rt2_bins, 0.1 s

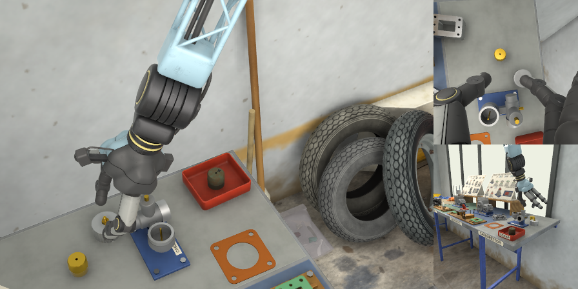R 860 -175 132, 45 1 -90, 12 -99 5, 51, tips 0 -38 176, 30 122 159, 0 36 178, -30 123 159. Camera 803 567 1045, -13 -68 -72, -98 19 -1

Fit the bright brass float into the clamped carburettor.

0 135 131 123 128 128 131 168 128 128 128 128 128 128 128 128 128 128 128 128
